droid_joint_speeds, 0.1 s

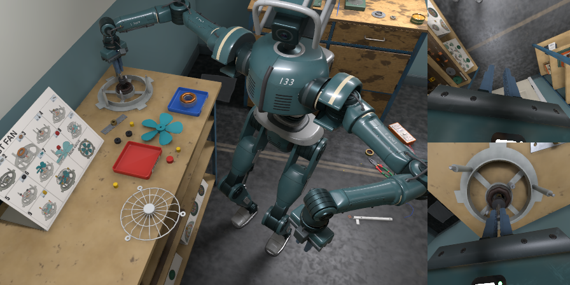R joints 62 103 -67 74 -83 87 -124, 265 -692 138, 0 0 -100, 99 10 0, 7. L joints 86 71 -80 105 -90 96 -158, 429 366 149, 0 0 -100, 20 98 0, 20. Torso joints 414. Base. Camera 903 475 1065, -48 -45 -75, -67 74 -2

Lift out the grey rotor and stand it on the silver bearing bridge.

[0.03, -0.08, 0.21, 0.06, -0.10, 0.20, 0.16, 1.00, 0.00, 0.00, 0.00, 0.00, 0.00, 0.00, 0.00, 0.82, 0.001, 0.000, 0.000, 0.00]
